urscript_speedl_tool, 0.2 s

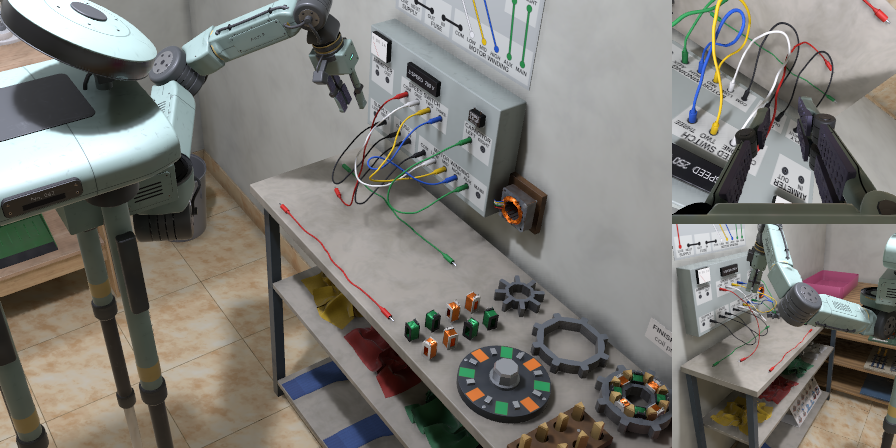R 46 914 1592, 34 93 14, -86 25 44, 30. Base. Camera 1223, 1 62 78, 100 -1 0

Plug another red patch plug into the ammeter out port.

speedl(in_tool([-0.063, 0.250, 0.090, -0.01, 0.12, -0.63]), a=5)
rq_move(190)
set_base([0.000, 0.000, 0.00])
